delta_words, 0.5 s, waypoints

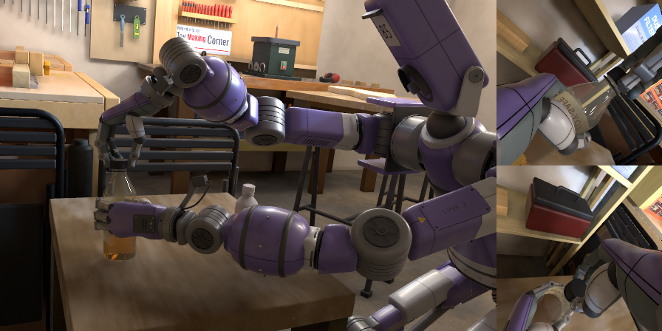R -221 221 846, 0 100 -1, -98 0 19, 24, tips 9 27 124, 22 66 125, 3 65 126, -13 60 122. L -233 313 866, -57 11 81, 82 0 57, 22, tips 15 -25 122, 21 -68 124, 3 -57 123, -12 -64 120. Camera 410, 3 23 97, 99 -11 0

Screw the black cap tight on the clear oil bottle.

R left 1 down 1 cw 8 close 15t517536485i498480492m501486494r500500500 L left 1 down 1 near 1 tipaway 0 close 15t501473493i499514497m501509496r501503499
